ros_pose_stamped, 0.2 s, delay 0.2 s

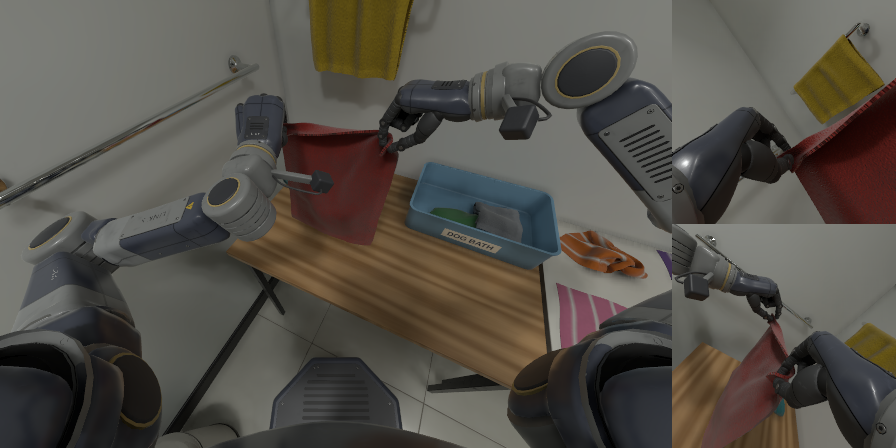R 472 -96 386, 21 36 -91, 45 78 42, 0, tips 17 39 122, 17 56 124, 7 45 63, -10 43 56, -22 42 51. L 535 105 386, 84 0 -54, -54 0 -84, 0, tips 14 -40 123, 17 -57 125, 7 -45 63, -10 -43 56, -22 -42 51. Base. Head 0 52. Camera 109 0 617, 61 0 -79, 0 -100 0
right_pose: {position: {x: 0.4722, y: -0.0962, z: 0.3859}, orientation: {x: 0.253, y: 0.943, z: 0.208, w: 0.057}}
right_gripper: {position: 0.0000}
right_thumb: {thumb_x: 0.0165, thumb_y: 0.0392, thumb_z: 0.1225}
right_index: {index_x: 0.0167, index_y: 0.0561, index_z: 0.1240}
right_middle: {middle_x: 0.0067, middle_y: 0.0447, middle_z: 0.0628}
right_ring: {ring_x: -0.0101, ring_y: 0.0427, ring_z: 0.0557}
right_little: {little_x: -0.0219, little_y: 0.0415, little_z: 0.0510}
left_pose: {position: {x: 0.5347, y: 0.1051, z: 0.3861}, orientation: {x: -0.620, y: 0.622, z: -0.336, w: 0.340}}
left_gripper: {position: 0.0000}
left_thumb: {thumb_x: 0.0142, thumb_y: -0.0396, thumb_z: 0.1229}
left_index: {index_x: 0.0166, index_y: -0.0567, index_z: 0.1248}
left_middle: {middle_x: 0.0067, middle_y: -0.0455, middle_z: 0.0626}
left_ring: {ring_x: -0.0100, ring_y: -0.0428, ring_z: 0.0561}
left_little: {little_x: -0.0218, little_y: -0.0415, little_z: 0.0508}
base: {forward: 0.0000, left: 0.0000, turn_left: 0.000}
head: {pan: 0.000, tilt: 0.908}

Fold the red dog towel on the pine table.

right_pose: {position: {x: 0.4721, y: -0.0961, z: 0.3860}, orientation: {x: 0.253, y: 0.943, z: 0.209, w: 0.057}}
right_gripper: {position: 0.0006}
right_thumb: {thumb_x: 0.0160, thumb_y: 0.0441, thumb_z: 0.1205}
right_index: {index_x: 0.0175, index_y: 0.0506, index_z: 0.1217}
right_middle: {middle_x: 0.0066, middle_y: 0.0447, middle_z: 0.0627}
right_ring: {ring_x: -0.0106, ring_y: 0.0424, ring_z: 0.0558}
right_little: {little_x: -0.0215, little_y: 0.0415, little_z: 0.0511}
left_pose: {position: {x: 0.5348, y: 0.1052, z: 0.3861}, orientation: {x: -0.620, y: 0.622, z: -0.336, w: 0.340}}
left_thumb: {thumb_x: 0.0161, thumb_y: -0.0466, thumb_z: 0.1207}
left_index: {index_x: 0.0178, index_y: -0.0476, index_z: 0.1214}
left_middle: {middle_x: 0.0066, middle_y: -0.0456, middle_z: 0.0626}
left_ring: {ring_x: -0.0101, ring_y: -0.0430, ring_z: 0.0559}
left_little: {little_x: -0.0215, little_y: -0.0415, little_z: 0.0508}
base: {forward: 0.0001, left: -0.0001, turn_left: 0.000}
